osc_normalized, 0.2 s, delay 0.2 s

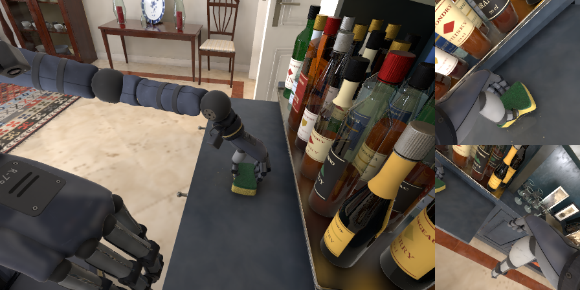R 588 -134 247, 0 0 -100, 100 0 0, 96, tips 15 -12 123, 21 106 124, 4 106 125, -13 107 122, -28 104 102. L 770 224 30, -1 0 -100, -100 7 1, 41, tips 16 -15 125, 21 -71 126, 4 -70 125, -13 -69 122, -27 -66 109. Camera 714 -244 497, -6 78 -62, 99 11 5

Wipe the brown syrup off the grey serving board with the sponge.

[0.000, 0.000, 0.000, 0.000, 0.000, 0.000, -1.00, 0.000, 0.000, 0.000, 0.000, 0.000, 0.000, 0.000, 0.000, 0.000, 0.000, 0.000, 0.000, 0.000, 0.000, 0.000, -0.118, 0.001, 0.000, 0.000, 0.000, 0.000, 0.46, 0.000, 0.000, 0.000, 0.000, 0.000, 0.000, 0.000, 0.000, 0.000, 0.000, 0.000, 0.000, 0.000, 0.000, 0.000]
